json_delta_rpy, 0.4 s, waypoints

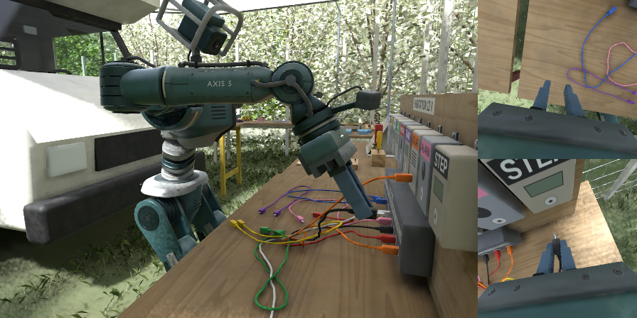R 555 -530 208, 51 -6 -86, -13 -99 -1, 14. L 339 373 232, 20 -1 -98, -2 -100 0, 28. Base. Camera 540 -1019 368, -33 93 -18, 94 34 -2

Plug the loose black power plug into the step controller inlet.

{"right": {"position": {"x": 35.3, "y": -6.4, "z": 8.8}, "rotation": {"roll": -0.3, "pitch": 0.1, "yaw": 6.7}, "grip": 0.00}, "left": {"position": {"x": 0.4, "y": -0.1, "z": -0.2}}}
